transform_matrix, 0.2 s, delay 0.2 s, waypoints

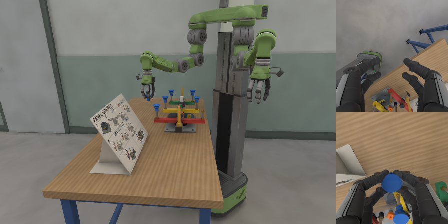R 563 -159 199, 2 -1 -100, -88 -47 -1, 7, tips 19 -12 145, 18 11 144, -18 9 144, -18 -7 143. L 398 526 301, 0 -1 -100, 99 13 0, 50, tips 18 33 147, 18 -33 147, -18 -33 146, -18 33 147. Base. Camera 1284 1024 572, -56 -76 -33, -80 60 -2
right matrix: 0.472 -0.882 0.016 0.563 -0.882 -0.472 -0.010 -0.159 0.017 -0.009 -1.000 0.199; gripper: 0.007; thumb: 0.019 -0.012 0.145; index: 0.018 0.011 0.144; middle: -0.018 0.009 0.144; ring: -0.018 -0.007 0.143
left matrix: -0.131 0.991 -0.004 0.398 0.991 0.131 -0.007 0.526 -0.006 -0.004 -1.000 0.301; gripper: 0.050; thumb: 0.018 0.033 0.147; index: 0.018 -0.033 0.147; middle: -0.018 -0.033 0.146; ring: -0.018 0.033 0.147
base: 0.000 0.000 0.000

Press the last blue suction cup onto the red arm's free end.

right matrix: 0.599 -0.801 0.003 0.537 -0.801 -0.599 0.002 -0.045 0.000 -0.004 -1.000 0.244; gripper: 0.000; thumb: 0.018 -0.005 0.142; index: 0.019 0.000 0.140; middle: -0.017 0.002 0.141; ring: -0.017 -0.006 0.144
left matrix: -0.128 0.992 -0.001 0.398 0.992 0.128 -0.006 0.527 -0.006 -0.002 -1.000 0.301; thumb: 0.019 0.033 0.147; ring: -0.018 0.032 0.146
